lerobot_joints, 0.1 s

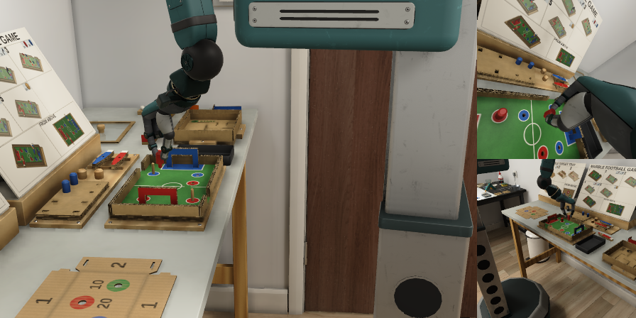R joints 28 68 129 -57 0, 411 -173 90, 5 -3 -100, 87 -48 6, 4, tips 15 32 124, 17 58 125, 6 45 63. Torso joints 844. Base. Camera -64 850 463, 27 -90 -33, -96 -28 -2
{"j1.pos": 28.5, "j2.pos": 67.6, "j3.pos": 128.6, "j4.pos": -56.7, "j5.pos": 0.4, "grip.pos": 4, "thumb_x.pos": 15.3, "thumb_y.pos": 32.4, "thumb_z.pos": 123.8, "index_x.pos": 16.8, "index_y.pos": 57.7, "index_z.pos": 125.2, "middle_x.pos": 6.1, "middle_y.pos": 45.1, "middle_z.pos": 63.0, "t1.pos": 844.2, "forward.pos": 0.0, "left.pos": 0.0, "turn_left.pos": 0.0}

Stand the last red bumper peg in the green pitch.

{"j1.pos": 33.9, "j2.pos": 69.8, "j3.pos": 132.0, "j4.pos": -61.6, "j5.pos": -0.1, "grip.pos": 0, "thumb_x.pos": 17.1, "thumb_y.pos": 46.8, "thumb_z.pos": 119.3, "index_x.pos": 18.7, "index_y.pos": 43.7, "index_z.pos": 119.8, "middle_x.pos": 6.0, "middle_y.pos": 45.2, "middle_z.pos": 63.0, "t1.pos": 844.2, "forward.pos": 0.1, "left.pos": 0.0, "turn_left.pos": 0.0}
